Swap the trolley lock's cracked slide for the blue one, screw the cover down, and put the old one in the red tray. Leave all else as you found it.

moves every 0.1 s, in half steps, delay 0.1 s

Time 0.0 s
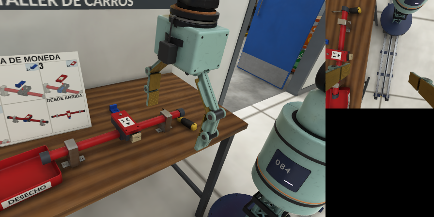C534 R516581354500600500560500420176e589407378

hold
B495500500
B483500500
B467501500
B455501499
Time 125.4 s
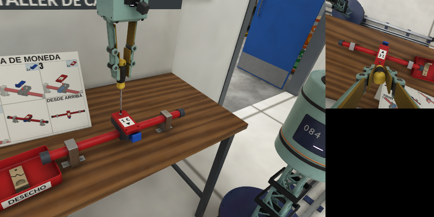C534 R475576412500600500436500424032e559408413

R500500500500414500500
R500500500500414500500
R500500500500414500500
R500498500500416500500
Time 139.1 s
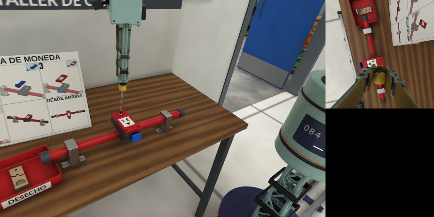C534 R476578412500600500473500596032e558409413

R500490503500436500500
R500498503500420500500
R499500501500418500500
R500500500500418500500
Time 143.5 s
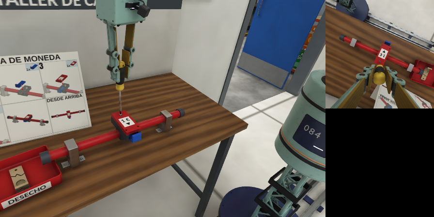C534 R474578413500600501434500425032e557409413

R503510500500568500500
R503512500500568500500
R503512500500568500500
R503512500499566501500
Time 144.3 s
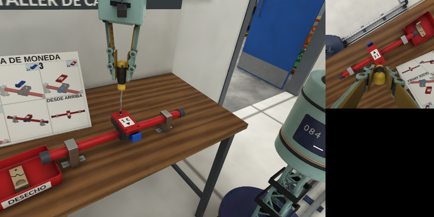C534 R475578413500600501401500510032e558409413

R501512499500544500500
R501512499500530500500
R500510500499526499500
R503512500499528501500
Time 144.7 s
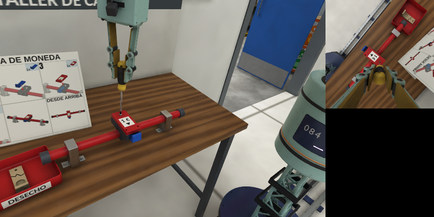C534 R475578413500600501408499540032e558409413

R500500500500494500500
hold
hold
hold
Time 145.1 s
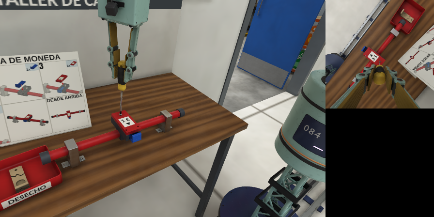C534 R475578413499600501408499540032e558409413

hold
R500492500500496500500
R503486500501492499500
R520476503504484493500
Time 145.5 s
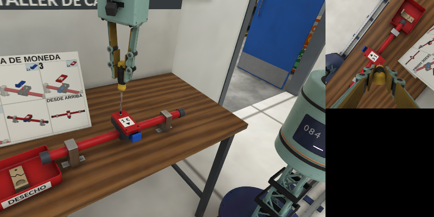C534 R475578413500600501408499540032e558409413

R544474508507478487500
R579478517515464478500
R604488526521452467500
R612496535525446460500
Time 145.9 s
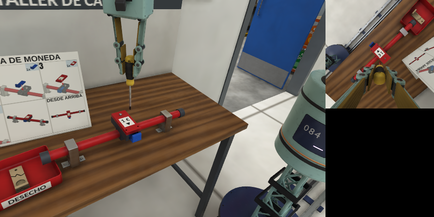C534 R484573414506600506403505524032e562405411

R608498542527446456500
R599502544528448451500
R592508542528448449500
R582516538530450447500
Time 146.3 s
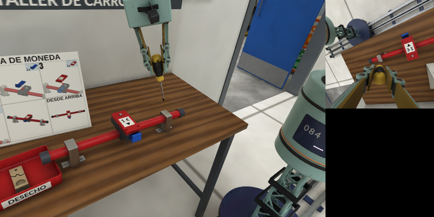C534 R506573422526593528405530489032e562405405

R577524535530452447500
R570530530530452447500
R564538525530454447500
R563546518530454447500
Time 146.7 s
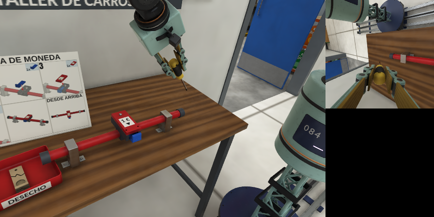C534 R522577430541573554430563467032e552416394

R562552513530454447500
R562556510529454446500
R565560508527454447500
R566562506526454448500
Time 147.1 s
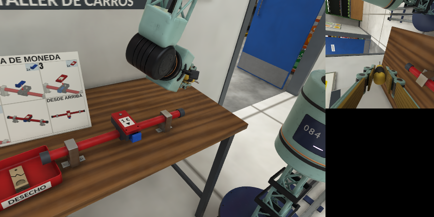C534 R535587433541545579470589466032e539438377

R568562505524454450500
R566560506521456453500
R568556511518458452500
R569552515517460451500
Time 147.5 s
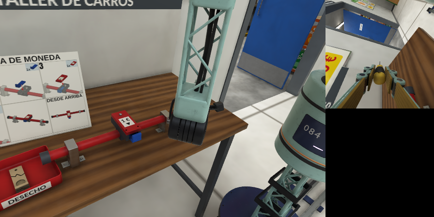C534 R548600435523517596513597480032e531467354

R566546518517462451500
R563542520516462450500
R560536526514462445500
R550532530515464442500
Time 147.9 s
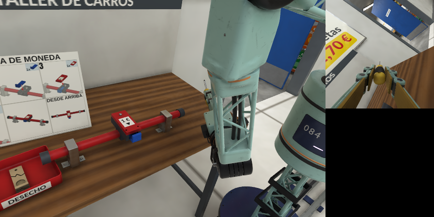C534 R562609438496500600549587502032e531497335

R537530531516464441500
R520534528516466441500
R501538521516464441500
R480548514517464443500
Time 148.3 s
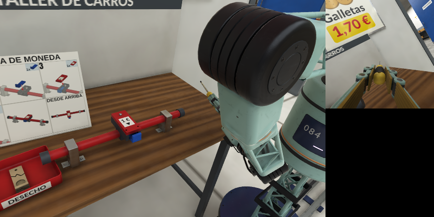C534 R569616444468496595576559528032e535527324

R459558506517462443500
R442570494519458447500
R431576482517456451500
R437572477514460462500
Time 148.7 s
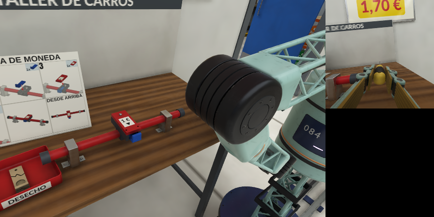C534 R562627446445503583582520554032e533546329

R454560480506468475500
R474546486502478487500
R489540494500488494500
R497528500
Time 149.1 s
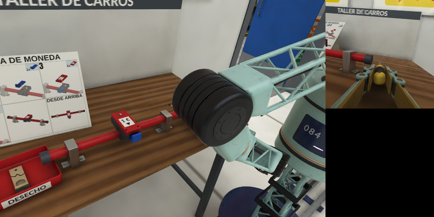C534 R552640442430510571571500570032e530557339

R501516501
R500504500
hold
hold
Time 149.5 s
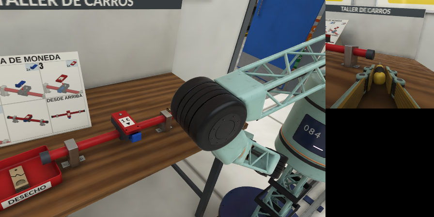C534 R552644442429510569570500572032e530562341

R499500499500500500528
hold
hold
hold
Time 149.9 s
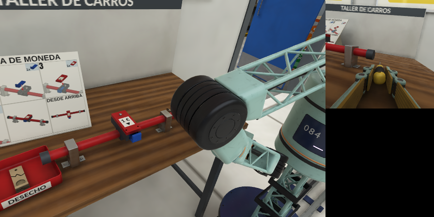C534 R552644442429511569570500572040e530561341

hold
hold
R500486500
R500458500
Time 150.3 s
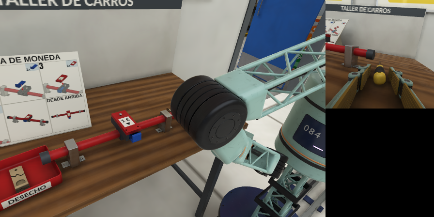C534 R552644442429511569570500572060e530561341

R500424500
R499394499
R485386492
R475414488503502503500
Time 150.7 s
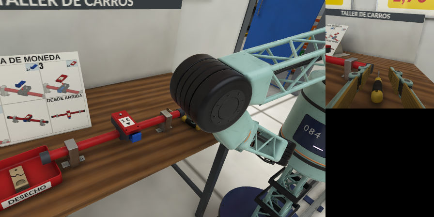C534 R552627441428512569569500572060e528549340

R480458491
hold
hold
hold
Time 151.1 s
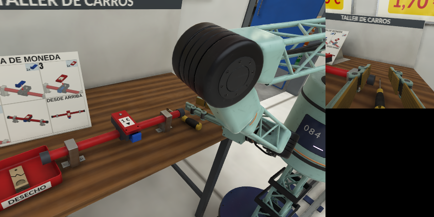C534 R548619440429511570570500571060e527534339

hold
R495490474
R492480445
R490468413
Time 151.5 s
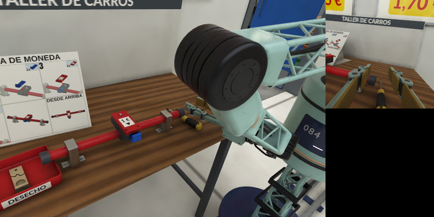C534 R548618437429510569570500572060e528535337

R487466405
R488470415
R491478437
R494490470
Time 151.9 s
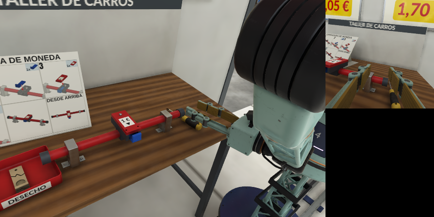C534 R546612419429510569570500572060e543517313

hold
hold
hold
hold
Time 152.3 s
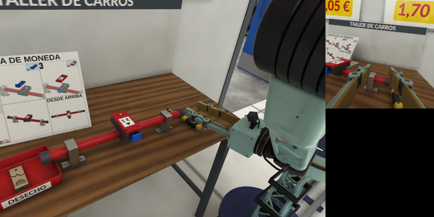C534 R545611417429510570570500571060e547511309

hold
R500498500
hold
hold
R499500501
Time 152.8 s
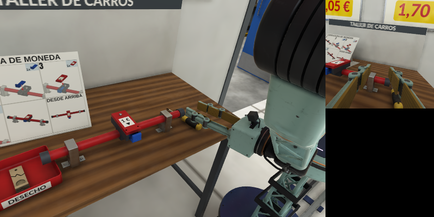C534 R545610417429510570570500571060e547511309

hold
hold
hold
hold
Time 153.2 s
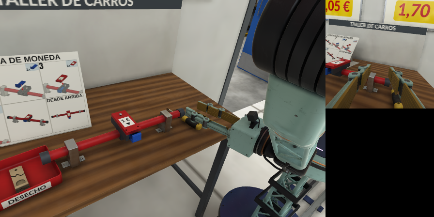C534 R545610417429510570570500571060e547511310

hold
hold
hold
hold
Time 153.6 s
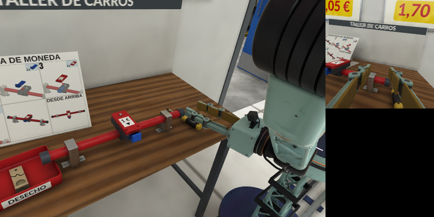C534 R545610417429510570570500571060e547511310

hold
hold
hold
hold
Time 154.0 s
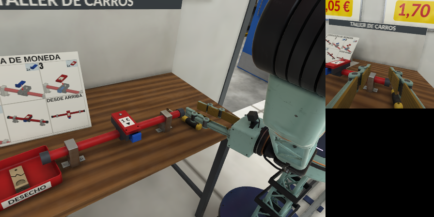C534 R545610417429510570570500571060e547511310

done
